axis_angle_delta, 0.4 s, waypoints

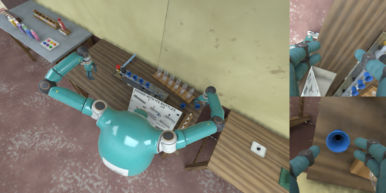R 545 -414 79, 0 0 -100, -16 99 0, 57, tips 0 -39 146, 12 35 147, -12 35 147. L 299 470 315, 0 0 -100, 97 24 0, 56, tips 0 37 145, 12 -36 147, -12 -36 147. Base. Camera -178 -160 1219, 45 18 -88, 41 -91 3

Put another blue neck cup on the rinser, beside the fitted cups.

right position: 0.1 -0.2 -0.3; rotation: -0.97 -0.22 0.03 0.3; gripper: 5.8; thumb: 0.0 0.1 0.0; index: 0.0 0.2 0.0; middle: 0.0 0.2 0.0
left position: 0.0 0.0 0.0; gripper: 5.6; thumb: 0.0 0.0 0.0; index: 0.0 0.0 0.0; middle: 0.0 0.0 0.0
base: 0.0 0.0 0.0
